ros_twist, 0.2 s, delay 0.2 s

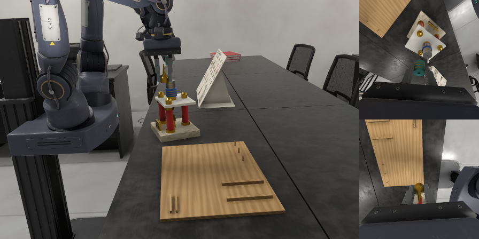R 402 -207 295, 0 0 -100, -100 -8 0, 25. L 406 43 325, 29 32 -90, -74 67 0, 28. Base. Camera 472 -1220 483, -3 95 -31, 100 1 -6

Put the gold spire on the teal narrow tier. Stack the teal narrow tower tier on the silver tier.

right_twist: {linear: {x: 0.000, y: 0.000, z: 0.000}, angular: {x: 0.00, y: 0.00, z: 0.00}}
right_gripper: {position: 0.018}
left_twist: {linear: {x: -0.005, y: 0.099, z: -0.036}, angular: {x: 0.02, y: -0.02, z: 0.00}}
left_gripper: {position: 0.021}
cmd_vel: {linear: {x: 0.000, y: 0.000}, angular: {z: 0.00}}
